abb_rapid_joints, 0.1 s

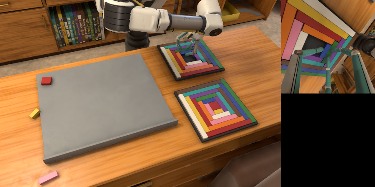R joints 129 10 -103 100 -51 79 83, 378 119 31, -34 2 -94, -94 3 34, 30, tips 0 -25 201, 17 10 199, -17 10 199. Torso joints 135. Base. Camera 1135 -414 776, -58 24 -78, 33 94 4
MoveAbsJ [128.9,10.3,-103.2,100.0,-51.1,79.4,83.3], vmax, fine, tool0;
g_MoveTo 30.4;
Set_thumb [0.0,-25.1,200.8];
Set_index [17.0,9.8,199.1];
Set_middle [-17.3,10.2,199.1];
Set_torso [135.4];
Set_base [0.0,0.0,0.0];

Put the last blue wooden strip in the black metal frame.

MoveAbsJ [128.7,10.2,-103.2,99.4,-51.0,79.7,82.9], vmax, fine, tool0;
g_MoveTo 39.9;
Set_thumb [0.0,-26.3,199.6];
Set_index [23.0,12.8,199.1];
Set_middle [-23.3,13.2,200.1];
Set_base [0.0,0.1,0.0];
